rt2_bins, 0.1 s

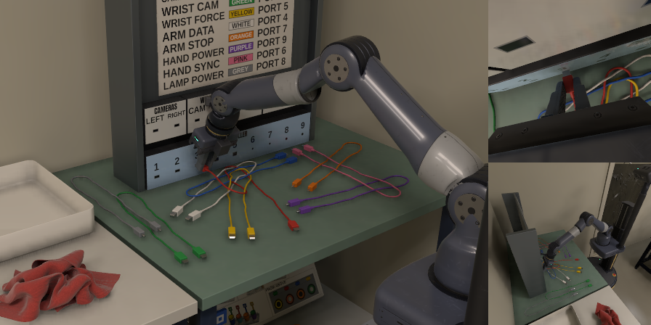R 761 124 43, 45 0 -90, -1 -100 -1, 16. Base. Camera -599 1120 795, 71 -58 -40, -63 -78 2

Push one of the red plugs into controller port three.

0 131 128 128 128 128 128 255 128 128 128
